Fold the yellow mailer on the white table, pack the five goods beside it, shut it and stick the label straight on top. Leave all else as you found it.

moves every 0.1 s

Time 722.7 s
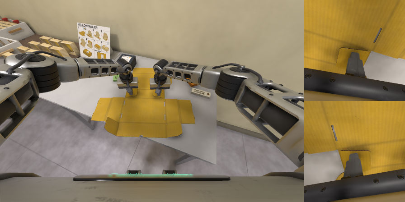C555 R510631354500600507400500498000e557555301 L465631357500600507400500498000e423546304 E500554

hold
hold
hold
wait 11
R501498500 L499498500
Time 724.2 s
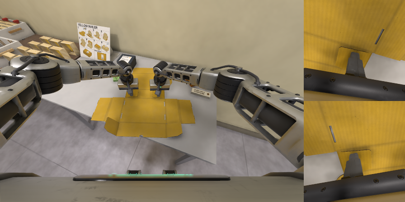C555 R510633354500600507400500498000e557555301 L466633357500600507400500498000e423546304 E500554

R503482500 L497482500
R506463500 L494463501
R512453500 L488452501
R519455498 L480455499
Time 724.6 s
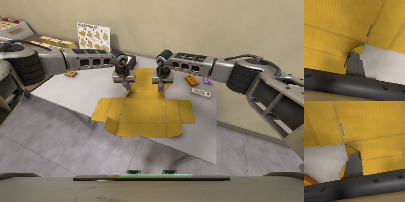C555 R513620354500600507400500498000e564549302 L463619357500600507400500498000e417538304 E500554

R530470490499501500500 L468471491499501500500
R540487480498502500500 L459487483498502500500e463487483
R544497476 L455497479e463491480
R545501475498502500500e544495481 L454501478498501500500e464494477
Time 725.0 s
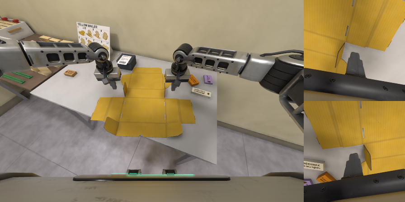C555 R529610346500600506400500500000e583543297 L446610351500600506400500500000e401531297 E500554

R544503474 L454503477498502500500
R544504474498502500500 L455504477498502500500
R544507474 L455506477498502500500
R543508475498501500500 L455507478498502500500
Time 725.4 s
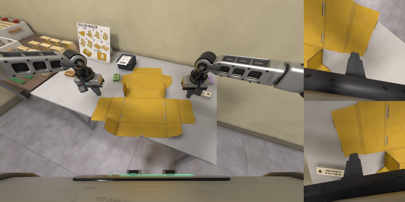C555 R550613333500600504400499503000e601542285 L423613340500600503400500503000e386531285 E500554

R541513475497502499500 L457513478498501501500
R537521478 L462521480498501501500
R524534486498502500500 L476534488498502500500
R510541494 L489541495498502500500
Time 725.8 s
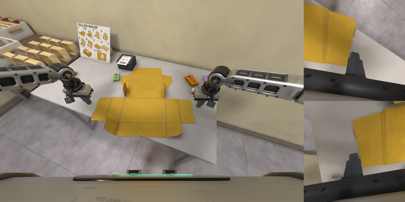C555 R563622325500600501400500505000e610544275 L409622334500600501400500505000e380534277 E500554

R503528499 L497528499
R500510499 L499509500
hold
hold
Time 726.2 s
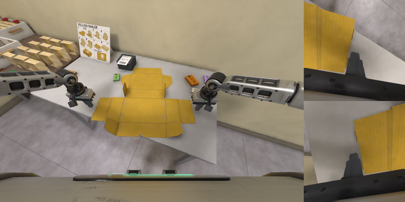C555 R563629324500600500400500506000e609547275 L408629333500600500400500506000e381537278 E500554

R500508501 L501509500
R500515502 L501516500
R500513501 L501513500e504503504
R499508500 L500507500e503500504
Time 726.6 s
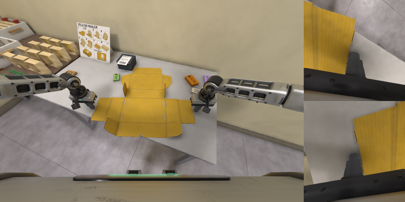C555 R563635325500600500400500506000e608549276 L409635333500600500400500506000e383539279 E500554

R499504500 L501504500
R498502500 L501503500
R497501500 L502502500
R497501500 L503501500
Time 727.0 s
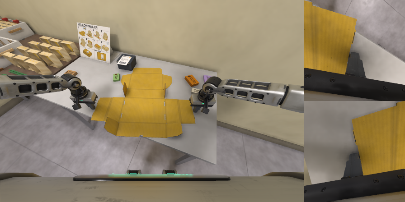C555 R563635325500600500400500506000e607550277 L409635333500600500400500506000e383539280 E500554

R495501500 L506501500
R493500501 L508500500
R494497500 L506497500
R495492500 L504493500
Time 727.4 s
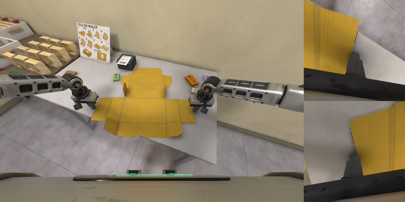C555 R562635324501600500400501506000e606550277 L411634333499600500400499506000e384539280 E500554

R494486501500500501500 L506486500
R492481501 L508481500
R488477501 L512477500
R484475501 L516476500
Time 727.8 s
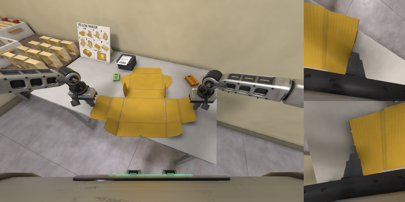C555 R559626325502600500400502506000e607547278 L413626333498600500400498506000e382536279 E500554

R479477501 L522477500
R475480501 L525480499
R472485501 L527486499
R474491501 L526492499
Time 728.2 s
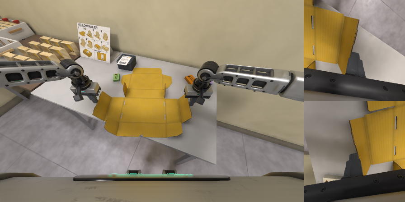C555 R551618326501600500400501506000e605545282 L421618333499600500400499505000e382532281 E500554

R484498501 L517498500
R496503500 L503501501
R510508500 L489506501
R521512499 L479511501
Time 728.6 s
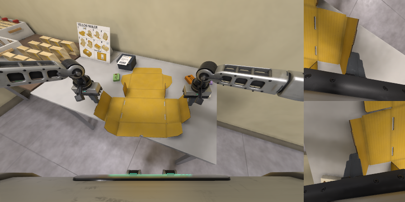C555 R551619325501600500400501506000e604545282 L421619333500600500400500506000e383532281 E500554

R524515499 L477515500
R521515499 L479514500
R515503500 L485502500
R508488500500501500500e506490496 L493488501
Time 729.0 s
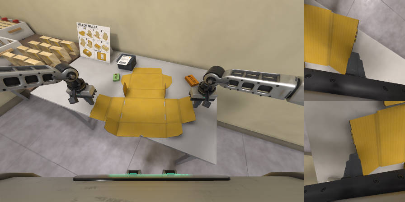C555 R559622325500600500400500506000e608546277 L413622333500600500400500506000e381534278 E500554

R497476501500504500500 L515480500
R488474502500508500500 L537480499
R484480505500512500500 L548486499e514493519
R484488508500516500500 L550493498e519496523
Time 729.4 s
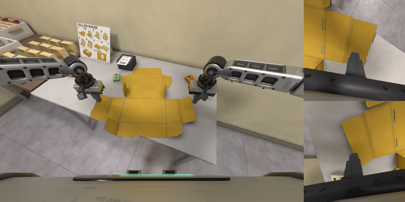C555 R554613327500600500402500520000e607542279 L429615332500600500400500506000e384531282 E500554

R485493510500517500500 L551498498e522501524
R485497512500517500500 L552500498e525502525
R485499513500518500500 L552501498e528503525
R485499513500518500500 L551500499e529502523
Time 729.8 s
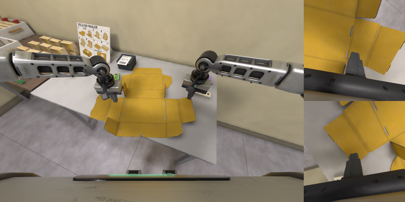C555 R547611332500600500411500546000e602543285 L452614331500600500400500506000e395532293 E500554

R485499513500517500500 L551500498e533503523
R485500512500517500500 L549504499
R486500513500518500500 L541517499
R485500513500518500500 L530528499
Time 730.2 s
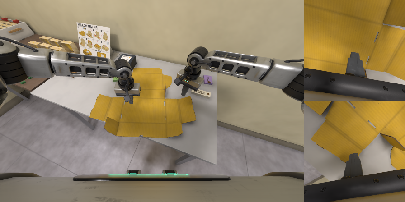C555 R541611338500600500427500569000e595544290 L472619330499600500400499506000e410535302 E500554

R485500513500517500500 L516522499
R485500513501517500500
R485499513501518500500
R485500513500518500500
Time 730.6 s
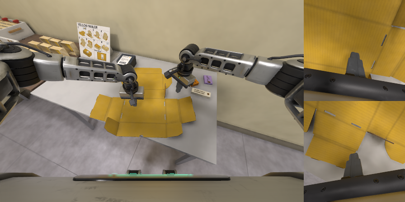C555 R534611344500600500449500586000e587545295 L475623330500600500400500506000e415538303 E500554

R486500513500517500500
R486500512501517500500
R485499513501517500500
R485499513500517500500
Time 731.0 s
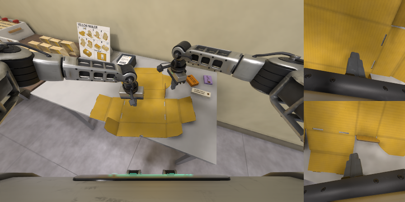C555 R529611349500600500470500595000e579546298 L474623330500600500400500506000e414538303 E500554

R485500513500518500500
R485500513500518500500
R485500513501517500500
R486500512501516500500
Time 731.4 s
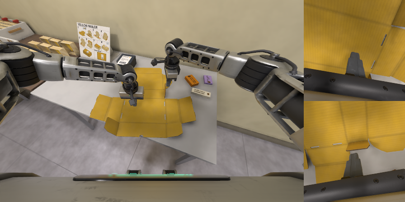C555 R522610355500600500497500600000e570546301 L474623330500600500400500506000e414538303 E500554

R492500507500510500500
hold
hold
R504500490501492500500 L498479498
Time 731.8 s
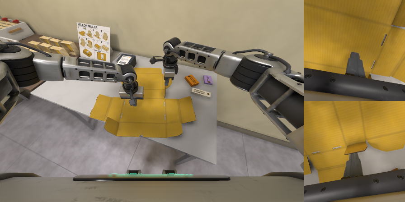C555 R520610356500600500504500600000e566546302 L474622329500600500400500506000e414538303 E500554

R508500479501484500500 L493461495
R510500474500482500500 L481468485
R509500474499482500500 L468486474
R509500475499482500500 L460496470
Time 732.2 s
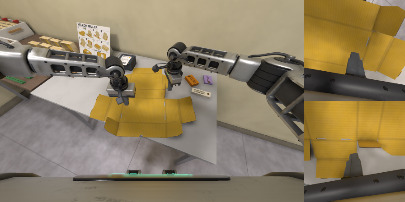C555 R524610345500600500477500597000e577546299 L464610322500600500400500506000e403531298 E500554

R510500475500483500500 L459499469
R510500475500483500500 L461500469e464493470
R509500475499482500500 L461501469
R509501475499482500500 L461504470
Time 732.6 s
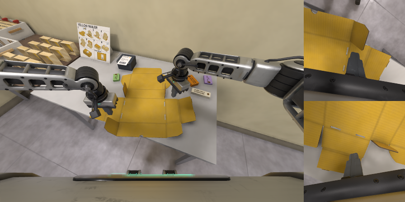C555 R528610334500600500451500587000e587546295 L446611308500600500400500506000e386529284 E500554

R509501475499482500500 L464511472
R509500475499483500500 L477527482
R510500475500483500500 L490539492
R510501475500482500500 L497528498
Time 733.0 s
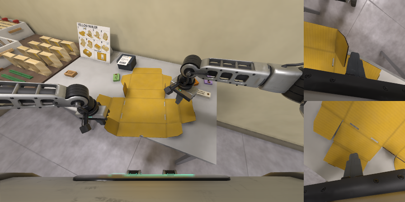C555 R532611322500600501430499571000e595545290 L437623302500600500400500506000e379533275 E500554

R510500475499482500500
R509500475499483500500
R509500475500483500500
R509500475500482500500
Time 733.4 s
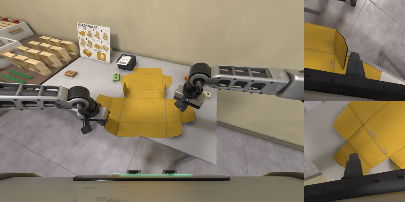C555 R536610311500600500413499549000e601544284 L437624302500600500400500506000e379534276 E500554

R510500475500482500500
R510501475499483499500
R509502476499483499500
R507507479500482500500
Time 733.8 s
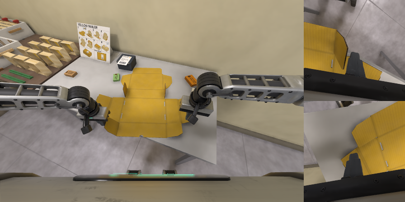C555 R540611300500600500403500524000e607543279 L437624302500600500400500506000e379534276 E500554

R506515482500483500500
R505527490500487500500
R502536496500491500500e496511500
R500543499
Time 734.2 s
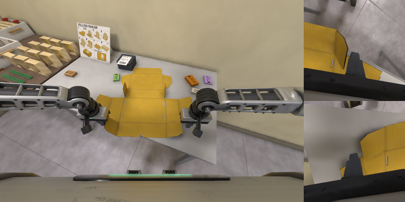C555 R541625296500600500400500506000e608547277 L437624302500600500400500506000e379534276 E500554

R498542500500499500500 L502499500
R493519500 L508491500
R488492501 L517483500
R485478501 L530486499
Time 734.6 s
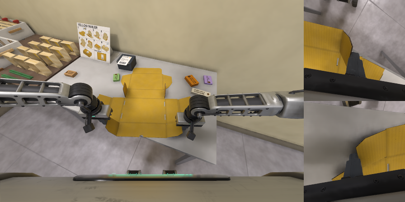C555 R538629296500600500400500506000e604552279 L443619302500600500400500506000e381533278 E500554

R484474501 L538494498
R478475501 L537504498e526506529
R472478501 L530512499e526508525
R464486501 L525520499
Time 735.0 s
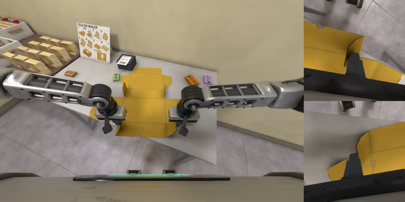C555 R527619297500600500400500506000e598550285 L457622301499600500400499506000e392536290 E500554

R459494502 L521525499
R463504502 L513528500
R470512501 L505526500
R475520500 L501516500
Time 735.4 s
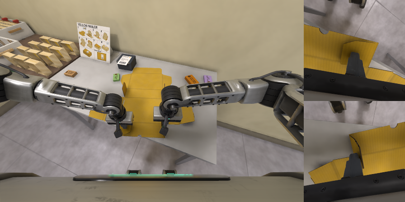C555 R512622298500600500400500506000e584554293 L462633300500600500400500506000e399543294 E500554

R479525500 L500505500
R487528501
R494527501
R498516500
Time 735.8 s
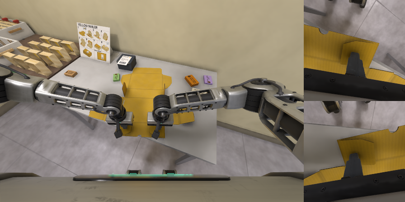C555 R507633298500600500400500506000e577560294 L463633301500600500400500506000e399544294 E500554

hold
hold
hold
hold
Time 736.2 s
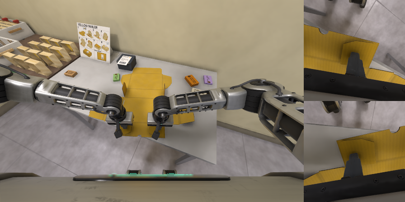C555 R507633298500600500400500506000e576561294 L462633301500600500400500506000e399544294 E500554

hold
hold
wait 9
R500501500
hold
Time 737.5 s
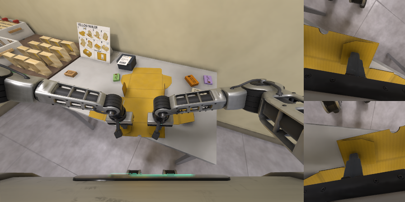C555 R507633298500600500400500506000e577561294 L462633301500600500400500506000e399544294 E500554

hold
L500499500
L497482500
L495465500
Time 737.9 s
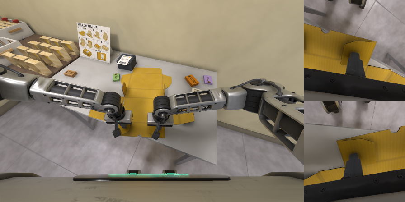C555 R507633298500600500400500506000e577561294 L462627300500600500400500506000e398542293 E500554

L492463501
R501497500 L490469501
R503480500 L490473501
R506464500 L491476500
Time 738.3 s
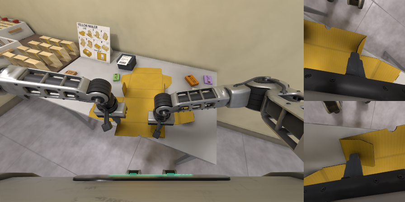C555 R507629298500600500400500506000e578559294 L458615301500600500400500506000e392534290 E500554

R508464500 L495485500
R509470500
R510473500 L500500500
R510476500
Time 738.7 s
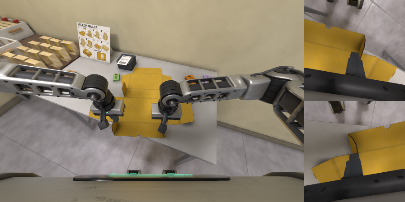C555 R512613298500600500400500506000e583551295 L457611301500600500400500506000e390531288 E500554

R506486500
R501496500
hold
hold
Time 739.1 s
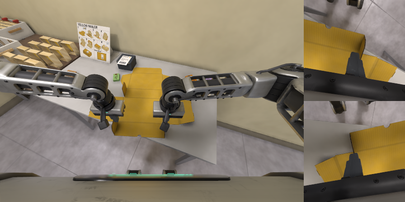C555 R513611298500600500400500506000e584549295 L457611301500600500400500506000e390531288 E500554

hold
R501494507500508500500 L507494512
R502489514500516500500 L515489526
R503492521500518500500 L520492534e522493519
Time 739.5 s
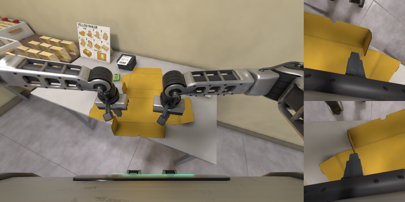C555 R513608302500600500402500521000e585548295 L461608308500600500400500506000e393531291 E500554

R503497524500518500500 L522497536
R502499525500518500500 L522499538
R502500525500518500500 L522502537
R503500526500519500500 L520510532
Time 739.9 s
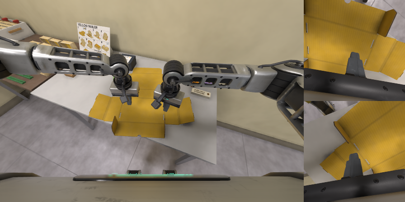C555 R515608313500600500412500548000e584548295 L471609324500600499400500506000e406531300 E500554

R503501526500519500500 L516520526
R502500525500518500500 L508532515
R502500525501518500500 L502538505
R503500526501518500500 L500526500
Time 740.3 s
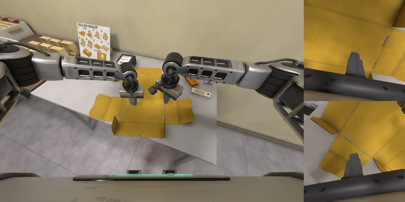C555 R516608323500600500427501568000e582548296 L475621330500600499400500506000e414538303 E500554

R503500526500518501500
R503500525500518500500
R503500525501518500500
R502499526501518500500
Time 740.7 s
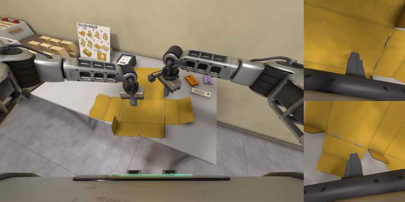C555 R518608336500600500452500588000e579548298 L475623330500600500400500506000e414539303 E500554

R502500526500519500500
R503500526500519500500
R503500526501518500500
R503500525501518500500
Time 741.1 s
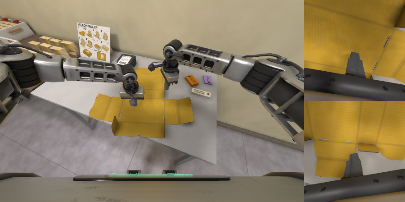C555 R519608347500600500479500598000e574548300 L475623330500600500400500506000e414539303 E500554

R503501525501518500500
R502505522500518500500
R501508518500517500500
R501506510501510500500
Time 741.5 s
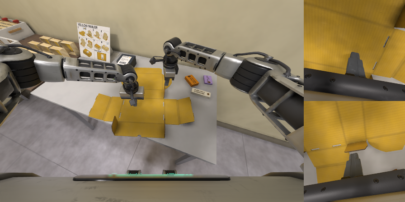C555 R520610356500600499505501600000e567548302 L475623329500600500400500506000e414539303 E500554

R501502503501503500500
hold
hold
R499500500500500500540 L496509501500499500540
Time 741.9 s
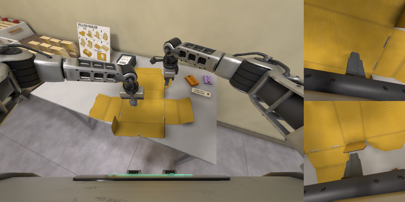C555 R520610357500600500506500600000e567548302 L475623330500600500400500506003e414539303 E500554

R498500500500500500540 L493518502500499500540
R498500499500500500540 L495520501500500500540
R498500499500500500540 L499517500500501500540
R498500499500500500540 L500513499500500500540
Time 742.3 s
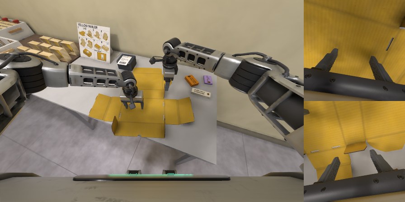C555 R520610356500600500506500600087e566548302 L473632330500600500400500506095e415544302 E500554

R498504500500500500524 L500510500500500500530
R499519500 L500509500
R500536500 L500508500
R500544500 L500507501
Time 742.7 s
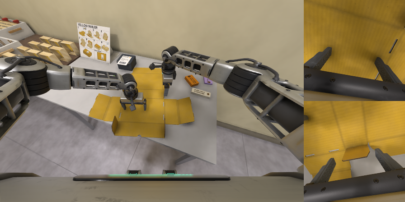C555 R519621356500600500506500600100e564552301 L473635330500600500400500506110e416546302 E500554

R500541500 L499509500
R500525498 L499512500
R500507497 L499515500
R500494497
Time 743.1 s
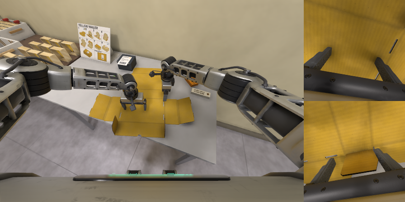C555 R519629355500600500506500600100e561557300 L473635331500600500400500506110e416546303 E500554

R500488497
R499484495
R499482491
R499482487
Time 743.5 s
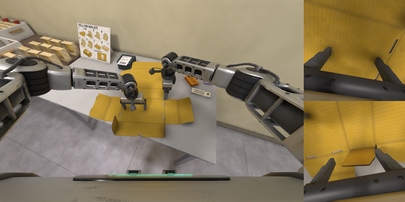C555 R519623353500600501506499600101e567554300 L473635331500600500400500506110e416546302 E500554

R499482483
R498483478
R498486474
R498490471
